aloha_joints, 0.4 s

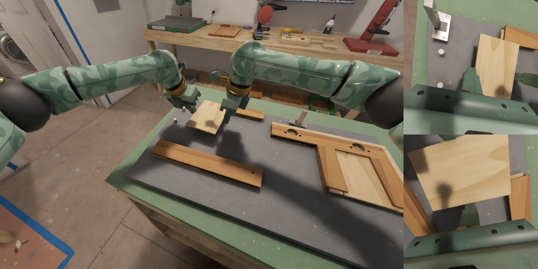R joints 105 23 -92 80 123 -98 22, 591 -88 68, 7 12 -99, 90 -43 1, 0. L joints 103 21 -92 77 109 -74 50, 643 33 71, 29 -34 -90, -48 -86 17, 0. Torso joints 242. Base. Head 0 47. Camera 188 0 417, 69 0 -73, 0 -100 0
[1.798, 0.364, -1.604, 1.341, 1.896, -1.288, 0.880, 0.00, 1.836, 0.405, -1.610, 1.392, 2.154, -1.707, 0.376, 0.00, 0.242, 0.000, 0.000, 0.000, 0.000, 0.813]

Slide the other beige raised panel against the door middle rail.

[1.833, 0.251, -1.650, 1.477, 1.814, -1.263, 1.156, 0.00, 1.857, 0.672, -1.625, 1.699, 2.155, -1.680, 0.374, 0.00, 0.243, 0.000, 0.000, 0.000, 0.001, 0.813]
